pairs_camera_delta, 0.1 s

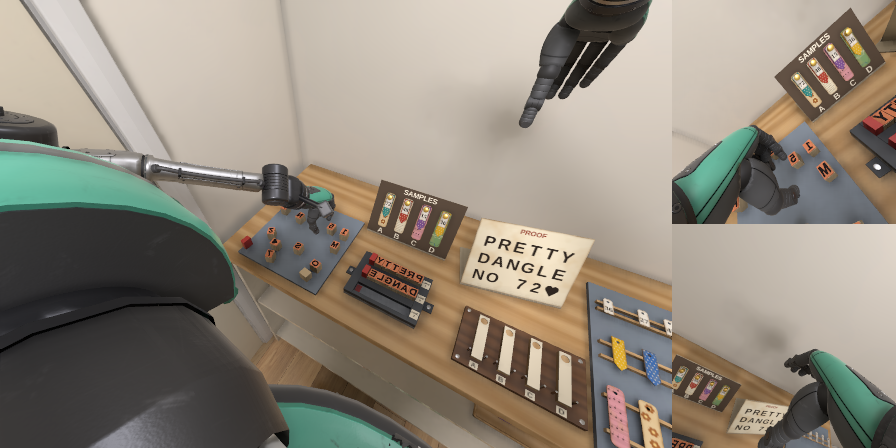R 285 -173 369, 2 67 74, 60 -60 52, 96, tips 15 -12 123, 21 106 124, 4 106 125, -13 107 122, -28 104 102. L -35 -3 682, 4 67 75, -57 63 -53, 24, tips 15 -19 124, 15 -74 126, 6 -43 74, -10 -40 66, -21 -39 60. Base. Head 37 46. Camera 1390, -3 -67 -74

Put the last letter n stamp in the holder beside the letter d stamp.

R: position x=+0 y=+0 z=+0 | L: position x=-43 y=-32 z=+34 rotation rx=-0.1 ry=+0.3 rz=+1.0 grip=-1 thumb thumb_x=+0 thumb_y=+0 thumb_z=+0 index index_x=+0 index_y=+0 index_z=+0 middle middle_x=+0 middle_y=+0 middle_z=+0 ring ring_x=+0 ring_y=+0 ring_z=+0 little little_x=+0 little_y=+0 little_z=+0 | base forward=+0 left=+0 turn_left=+0.0
